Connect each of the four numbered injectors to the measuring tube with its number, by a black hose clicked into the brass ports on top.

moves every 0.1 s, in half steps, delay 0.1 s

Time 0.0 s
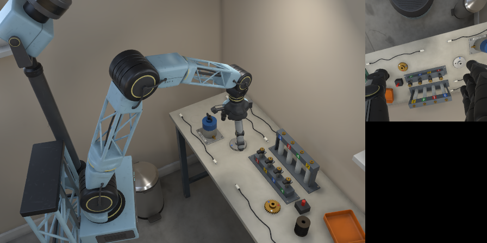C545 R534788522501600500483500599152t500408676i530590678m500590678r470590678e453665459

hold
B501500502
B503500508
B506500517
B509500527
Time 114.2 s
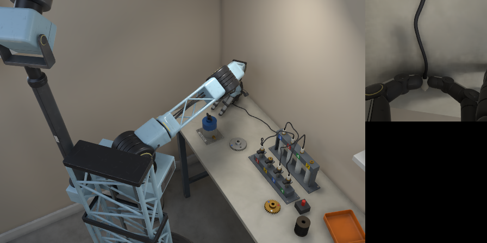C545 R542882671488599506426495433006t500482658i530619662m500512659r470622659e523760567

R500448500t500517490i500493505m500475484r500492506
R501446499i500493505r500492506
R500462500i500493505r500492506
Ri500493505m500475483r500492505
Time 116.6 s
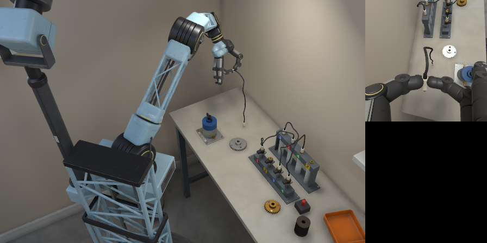C545 R541796635543582463416521449005t500483657i530603673m500511659r470594677e487694558

R497454393485520472500
R494464390485520475500
R494474390487520476500
R496480388488520478500
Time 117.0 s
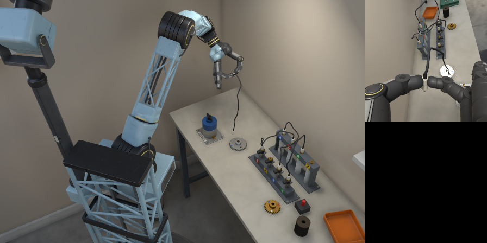C545 R540787613552570451416533458005t500483657i530603673m500511659r470594677e479683550

R496484388488520478500
R497486390488522478500
R501492391490522479500
R507498394491522480500
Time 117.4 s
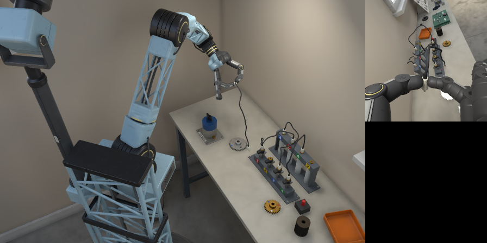C545 R540783590554557439416544467005t500483657i530603673m500511659r470594677e474677544

R511508395490522482500
R516514399488522483500
R521524407488520486500
R524530413488520489500
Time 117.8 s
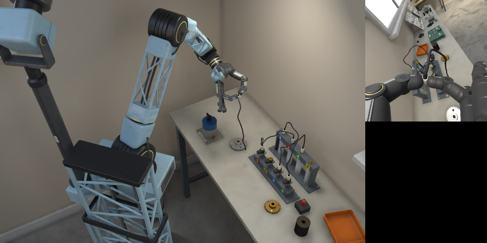C545 R542785569551546428418552475005t500483657i530603673m500511659r470594677e473674541

R529538420486518492500e540524513
R532544428486516495500
R532552440484512499500
R530556445484510502500
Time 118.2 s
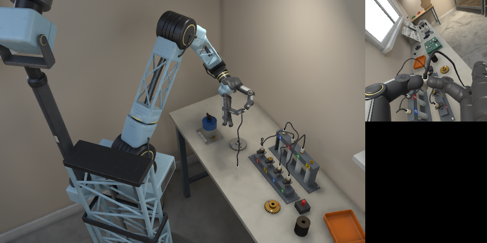C545 R548793553544537418419555480005t500483657i530603673m500511659r470594677e480679543

R527560454483506506500
R524564460480502509500
R524574463478496515500
R529586467474490519500
